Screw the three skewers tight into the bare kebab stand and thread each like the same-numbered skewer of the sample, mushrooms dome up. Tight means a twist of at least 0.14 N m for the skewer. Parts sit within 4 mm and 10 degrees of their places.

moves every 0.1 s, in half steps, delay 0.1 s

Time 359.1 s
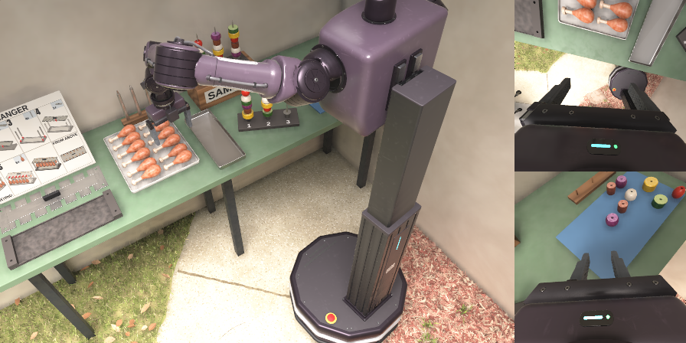C549 R543790610515571569598500479040e619717581 L417741497500600500577500564110e450636439

R553510625500518500500
R552510623500518500500
R551512625501518502500
R550510623502518501500
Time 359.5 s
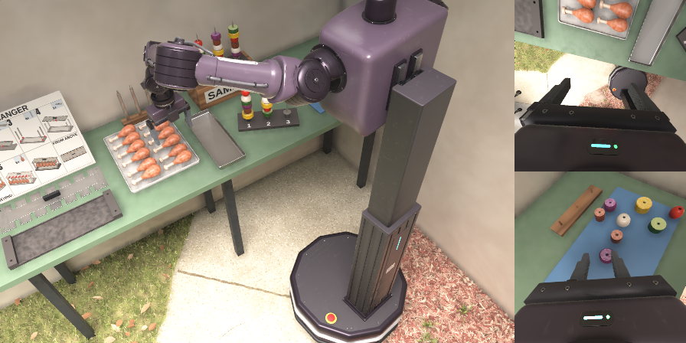C549 R555793638525571566594499465040e621719578 L417741497500600500577500564110e450636439

R547510616502518499500e451502511
R541512601500516500500
R529510571501510502500
R515504544501506502500
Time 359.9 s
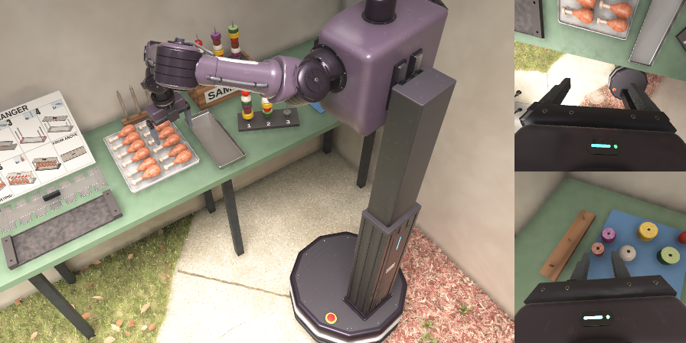C549 R565796664535571562588499452040e612719580 L417741497500600500577500564110e450636439

R506500517
hold
R501498498
hold
